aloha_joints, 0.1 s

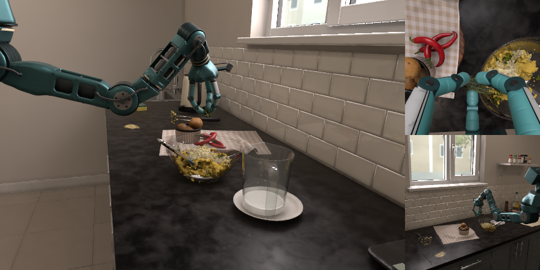R joints 53 68 72 38 -106 135, 494 -432 187, 11 -13 -99, -97 -21 -9, 18, tips 0 -14 151, 13 7 151, -21 12 153. Torso joints 594. Camera -404 -868 385, 86 43 -28, 46 -89 3
[0.918, 1.180, 1.261, 0.658, -1.846, 2.350, 0.12, 0.000, -0.014, 0.151, 0.013, 0.007, 0.151, -0.021, 0.012, 0.153, 0.594]

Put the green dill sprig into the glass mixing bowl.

[1.038, 1.159, 1.270, 0.721, -1.890, 2.287, 0.02, 0.000, -0.008, 0.149, 0.004, 0.003, 0.146, -0.004, 0.003, 0.146, 0.594]
